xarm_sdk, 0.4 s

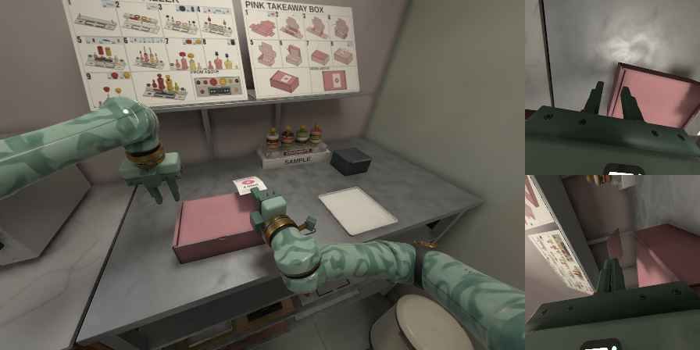R 537 -119 137, 99 10 -4, -4 1 -100, 0. L 603 104 128, 9 -1 -100, -5 -100 0, 32. Base. Head -18 35. Camera 197 -27 443, 78 -25 -57, -31 -95 0
right.set_servo_cartesian([537.5, -118.6, 137.1, -92.4, 0.6, -84.4])
right.set_gripper_position(0)
left.set_servo_cartesian([602.6, 103.7, 127.9, 179.8, -4.9, -2.9])
left.set_gripper_position(247)
base.move(0.0, 0.0, 0.0)
head.move(-18.1, 35.1)

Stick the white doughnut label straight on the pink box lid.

right.set_servo_cartesian([502.0, -39.9, 133.2, -97.2, 1.0, -88.1])
left.set_servo_cartesian([602.5, 103.4, 128.0, 179.8, -4.9, -2.9])
base.move(0.0, 0.1, 0.0)
